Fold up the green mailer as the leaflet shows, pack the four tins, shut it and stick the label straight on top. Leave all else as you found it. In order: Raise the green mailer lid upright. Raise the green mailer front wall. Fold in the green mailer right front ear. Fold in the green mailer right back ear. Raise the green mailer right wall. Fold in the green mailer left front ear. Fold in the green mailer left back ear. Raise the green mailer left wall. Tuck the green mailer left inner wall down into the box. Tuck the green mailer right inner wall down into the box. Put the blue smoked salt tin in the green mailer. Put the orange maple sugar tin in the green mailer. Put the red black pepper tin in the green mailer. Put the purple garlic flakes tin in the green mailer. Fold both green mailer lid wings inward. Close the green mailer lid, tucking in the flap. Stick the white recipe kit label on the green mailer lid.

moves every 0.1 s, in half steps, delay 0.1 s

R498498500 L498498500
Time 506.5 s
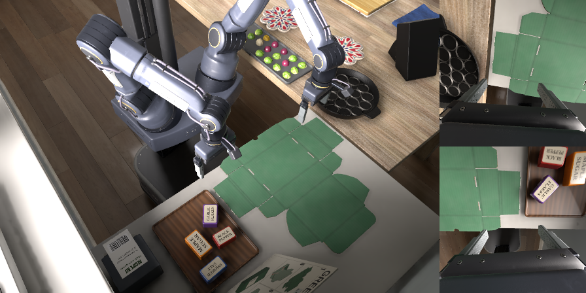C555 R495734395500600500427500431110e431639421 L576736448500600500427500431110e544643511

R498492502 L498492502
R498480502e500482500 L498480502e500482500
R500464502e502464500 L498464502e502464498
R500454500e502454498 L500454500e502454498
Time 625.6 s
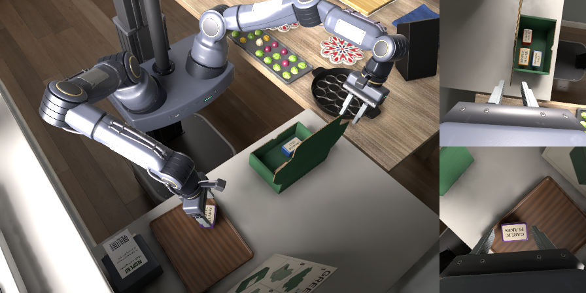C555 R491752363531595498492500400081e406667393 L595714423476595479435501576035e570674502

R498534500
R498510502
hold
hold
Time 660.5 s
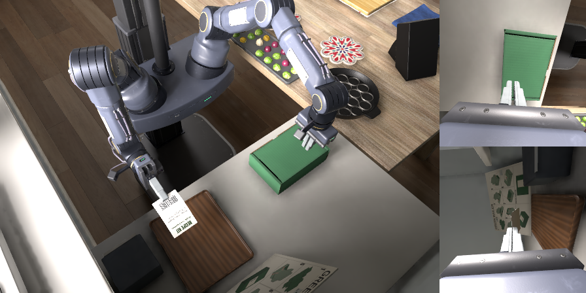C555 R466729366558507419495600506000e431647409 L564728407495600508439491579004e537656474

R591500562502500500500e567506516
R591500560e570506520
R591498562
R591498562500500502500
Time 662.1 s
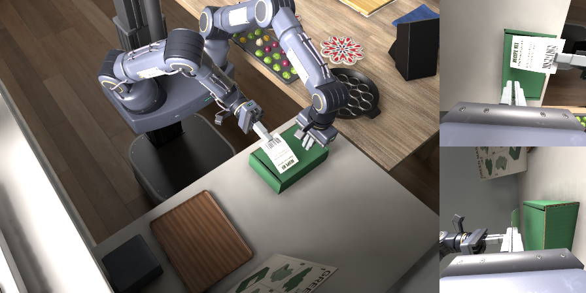C555 R541732417557513419492599510000e479659436 L564728407495600508439491579004e537656474

hold
hold
R498498500
hold
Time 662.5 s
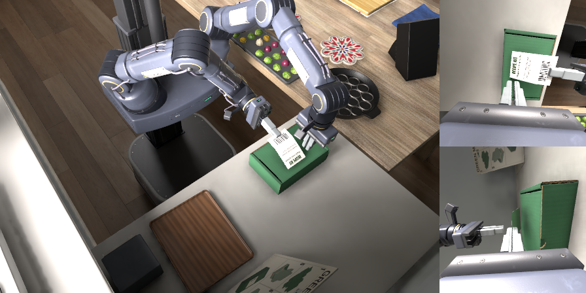C555 R545733420557514419491599511000e480660437 L564728407495600507439491579004e537656474

hold
R496500499 L496498501
hold
hold
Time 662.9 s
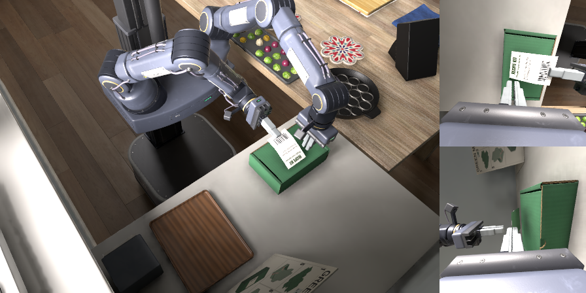C555 R545733420557514419491599511000e480660436 L564728407495600508439491579004e537656474

hold
R498510500 L473524487
R498524498 L453550473
R498528498 L460558478500502500500
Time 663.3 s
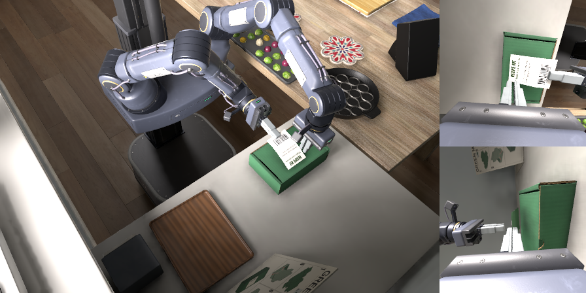C555 R544736419557514419491599511000e481662436 L559733404495600508439491579004e535658471

R498522500 L484544493
R498520502 L496524501
R498520500 L498508500
R498512500 L498512500
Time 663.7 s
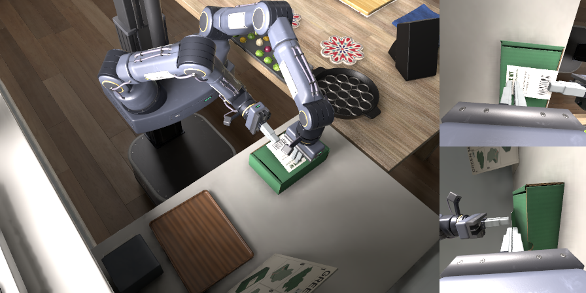C555 R544741419557514419491599511000e484665436 L557740403495600507440491579004e535660470

R498504500500498500500 L498522502
L498528502
R498498500 L498526500
L498516500
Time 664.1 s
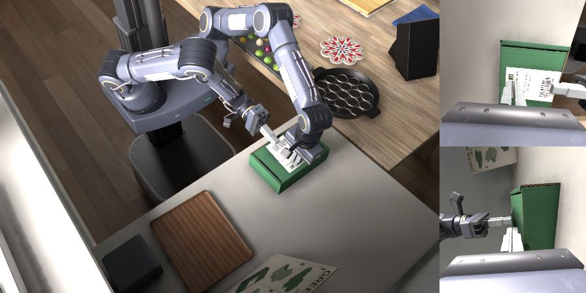C555 R544741419558514420491599511000e484666436 L557745403495600507440491579004e536662469

hold
hold
R498494502500500502512
R498490502502500502500
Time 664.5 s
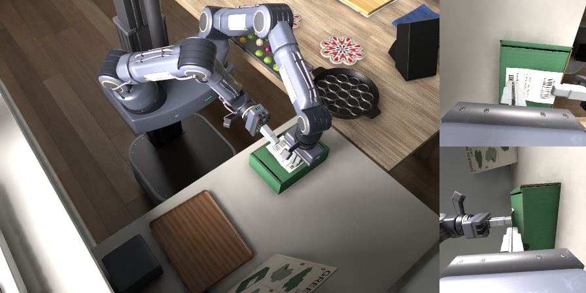C555 R545741419558515420491599511000e484665436 L557745403495600507440491579004e536662469

hold
hold
hold
R495498505
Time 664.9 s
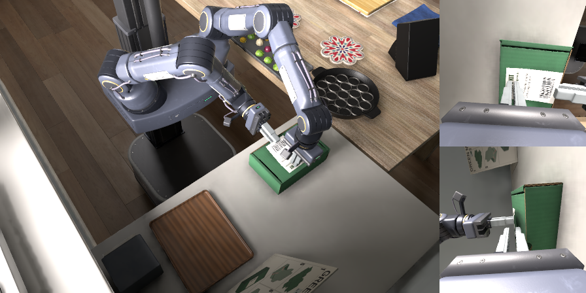C555 R545740419558516420490599512012e483665436 L557745403495600507440491579004e536662469

R480496523503500503500
R466494544507500505500
R457494556507500505500
R460496552507502505500
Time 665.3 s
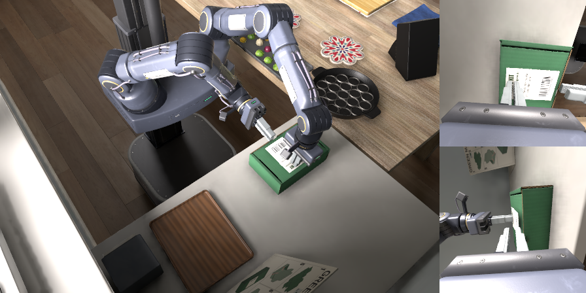C555 R539740427558520421488598516012e482662438 L557745403495600507440491579004e536662469

R474498532
R490504510502500502500
R502540498503500503500
R506572491505500505500
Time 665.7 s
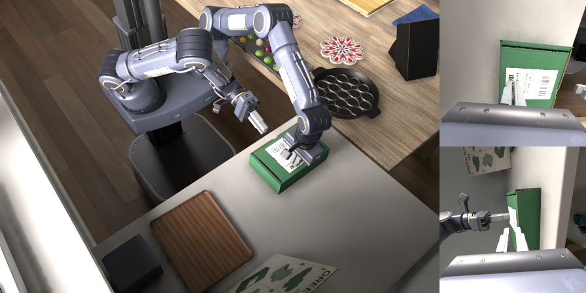C555 R536743431557524421486597519012e483663439 L557745403495600507440491579004e536662469

R513560483
R517526476 L497506503502500502500
R512506481 L488506513510500508500
R503500493 L481506525520500516500
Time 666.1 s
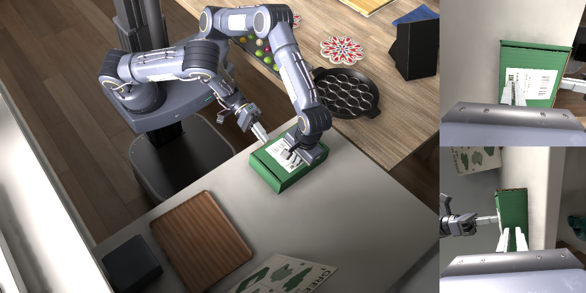C555 R539751426556526421484597520012e486669438 L557745403493599509440488579006e536663468

L473506535527500519500
L470508539527500519500
L466510544519500514500
L465510546
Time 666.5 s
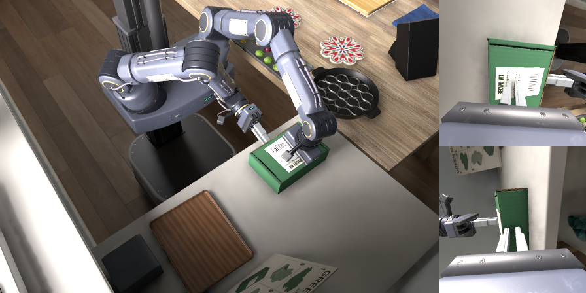C555 R539751427556526422484597520012e486669438 L553744409482596523442471576006e537666467

L460510552
L459510550e491460522
L463508547e490464521
L463510547
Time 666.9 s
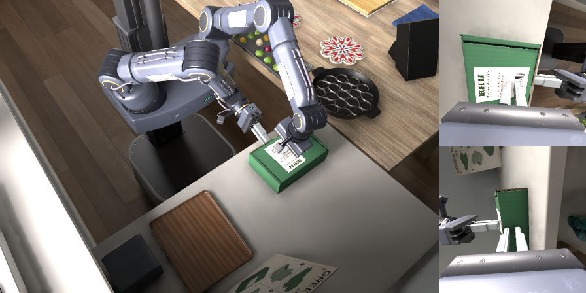C555 R539751427556526421484597520012e486669438 L546745418482595524442470576004e536657472

L478506529
L485506517
hold
hold
R473482518502500500540 L498460509502500502540
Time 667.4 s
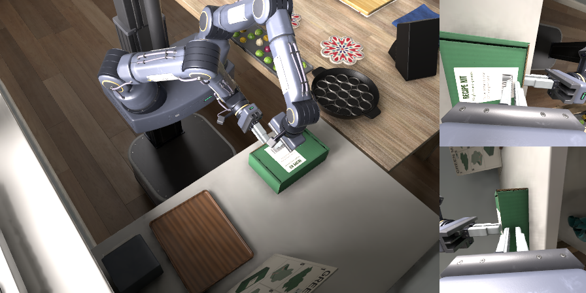C555 R539751427556526421484597520012e486669438 L544745421482595524442470576006e535654474

R445466530502500502540 L507420515500500500540
R429456503502500502540 L537412529495500495540
R428458460503500503540 L565438545492500493540
R430458433505502503540 L584458556490500492540
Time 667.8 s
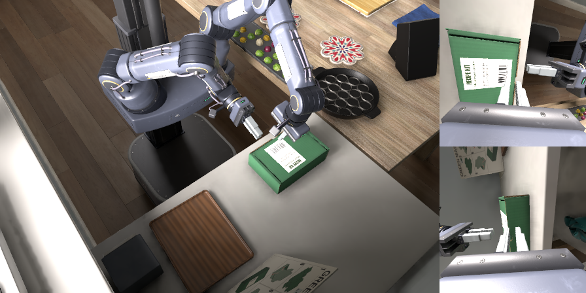C555 R528744428556527422483596522024e479660435 L549732425484596522441473576026e536646483

R430458433505500503540 L586464559488500490540
R431458435505500503534 L584464560488500490535
R430456433503500503500 L589464561488500490500
R433458435503500503500 L588466559488500490500
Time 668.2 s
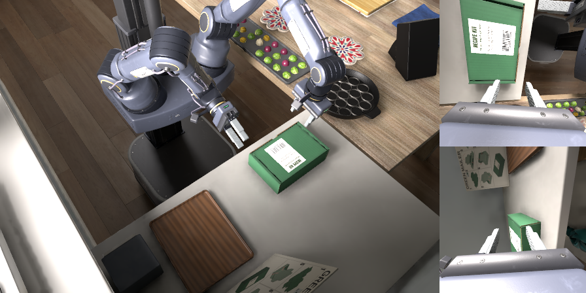C555 R514736413556532423481595525071e460647425 L567724437490599513440483578069e540640497

R436462440503502503500 L580468557490500492500
R459474464502502502500 L548478535493500495500
R485490487 L517490513497500497500
hold
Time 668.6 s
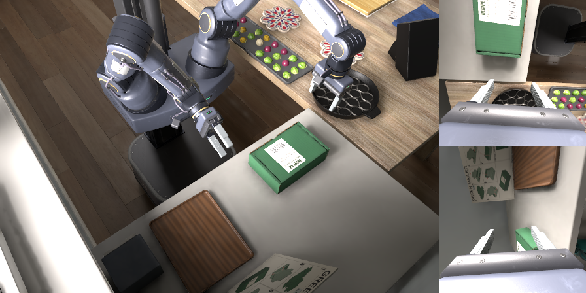C555 R503729403555534424479594527080e445640423 L581719447494600507439491579080e541638505

R498500500500500500500
hold
hold
hold
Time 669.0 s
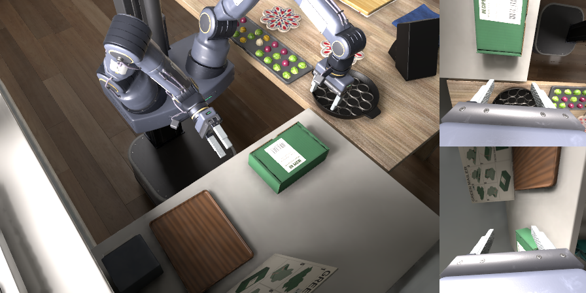C555 R503729403555534424479594527080e445640423 L581719447495600507439491579080e541638505

hold
hold
hold
hold
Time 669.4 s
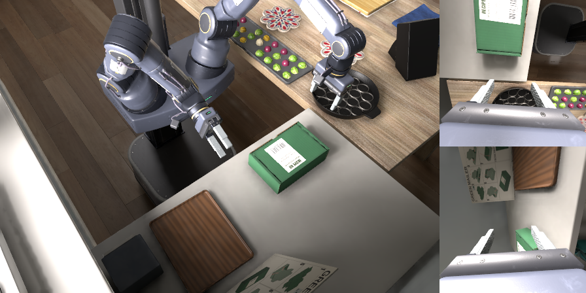C555 R503729403555534424479594527080e445640423 L581719447495600507439491579080e541638505

hold
hold
hold
hold
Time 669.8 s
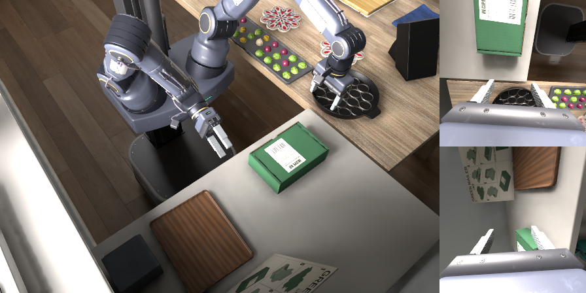C555 R503729403555534424479594527080e445640423 L581719447495600507439491579080e541638505

done
